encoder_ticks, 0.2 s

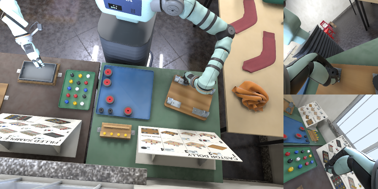R joints 48 104 -43 124 104 -35 13, 470 -298 219, 14 10 -98, 81 57 17, 0, tips 12 34 104, 18 42 105, 4 41 105. L joints 7 73 -9 102 148 -128 -76, 295 420 39, 0 0 -100, 75 66 0, 12, tips 14 -22 104, 13 -57 105, 5 -36 56. Torso joints 209. Base. Camera 794 206 1065, -33 -2 -94, -22 97 6
2588,3226,1562,3454,3236,1645,2198,0,12,34,104,18,42,105,4,41,105,2125,2879,1947,3205,3727,593,1185,12,14,-22,104,13,-57,105,5,-36,56,209,0,0,2048

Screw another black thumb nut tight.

2589,3231,1564,3457,3240,1647,2198,0,13,38,103,17,39,105,4,40,105,2109,2877,1968,3206,3728,603,1199,13,13,-22,104,13,-58,105,5,-36,56,208,0,0,2048
